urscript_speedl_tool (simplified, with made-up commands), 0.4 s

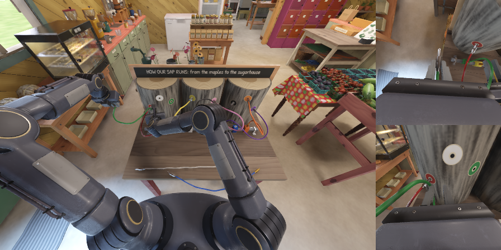R -208 565 585, -23 35 91, 97 1 24, 23. L -408 471 545, -8 89 44, 99 4 9, 13. Base. Head 0 50. Camera 772, 0 77 64, 100 0 0

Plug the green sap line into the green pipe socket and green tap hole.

right: speedl(in_tool([0.050, -0.021, -0.018, -0.02, 0.01, 0.00]), a=5)
right: rq_move(203)
left: speedl(in_tool([0.000, 0.000, 0.000, 0.00, 0.00, 0.00]), a=5)
left: rq_move(255)
set_base([0.001, 0.000, -0.001])
set_head([0.00, 0.00])
